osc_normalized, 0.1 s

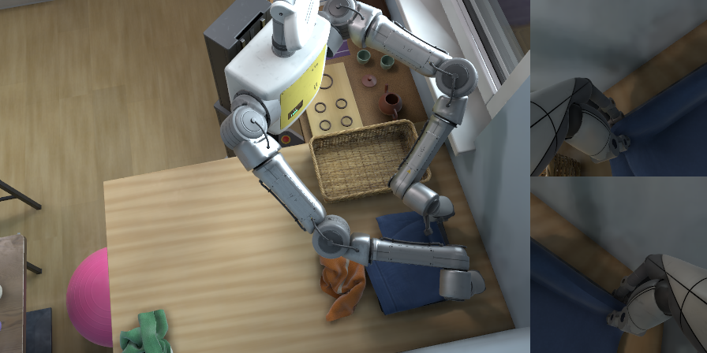R 825 -135 70, -7 -8 -99, 62 77 -10, 5, tips 17 39 135, 26 59 136, 7 61 136, -12 54 132. L 659 -3 70, -6 -8 -99, -63 -77 10, 6, tips 17 -40 133, 24 -61 135, 6 -62 135, -11 -59 132. Base. Camera 549 -648 1534, -26 28 -92, 79 62 -4

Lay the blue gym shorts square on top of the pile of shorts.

[0.019, 0.021, -0.020, -0.004, 0.003, 0.000, 1.00, 0.000, 0.000, 0.000, 0.000, 0.000, 0.000, 0.000, 0.000, 0.000, 0.000, 0.000, 0.000, 0.014, 0.021, -0.022, -0.007, 0.005, 0.000, 1.00, 0.000, 0.000, 0.000, 0.000, 0.000, 0.000, 0.000, 0.000, 0.000, 0.000, 0.000, 0.000, 0.000, 0.000, 0.000]
